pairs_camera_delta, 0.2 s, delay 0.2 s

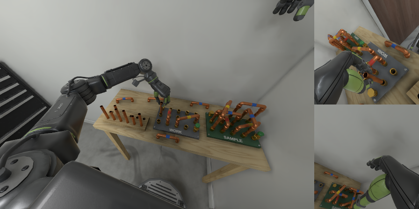R 341 -242 271, 0 68 73, 36 -69 63, 96, tips 15 -12 123, 21 106 124, 4 106 125, -13 107 122, -28 104 102. L 27 -5 606, 3 69 72, -87 -34 36, 7, tips 15 -34 124, 24 -56 125, 6 -55 125, -10 -43 56, -22 -42 51. Base. Camera 559, 0 -68 -74

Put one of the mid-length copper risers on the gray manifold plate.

R: position x=+0 y=+0 z=+0 | L: position x=-3 y=+6 z=+4 grip=-7 thumb thumb_x=+2 thumb_y=-15 thumb_z=-5 index index_x=-2 index_y=+8 index_z=-3 middle middle_x=+0 middle_y=+7 middle_z=-3 ring ring_x=+0 ring_y=+0 ring_z=+0 little little_x=+0 little_y=+0 little_z=+0 | base forward=+0 left=+0 turn_left=+0.0
